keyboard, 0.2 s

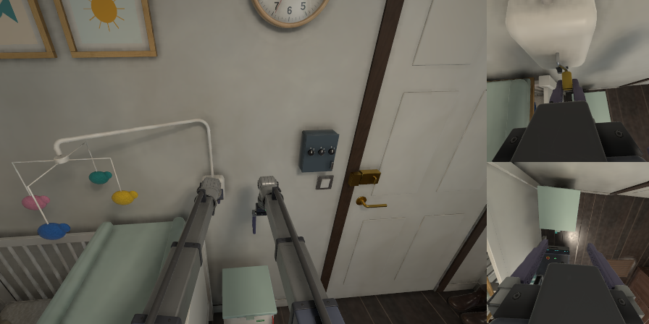R 87 735 739, 0 100 0, 100 0 8, 80. L -136 684 872, -5 79 61, 100 0 8, 18. Camera 1770, 0 47 88, 100 1 0

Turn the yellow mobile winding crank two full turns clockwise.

L> a16 r1 s1 i1 x4
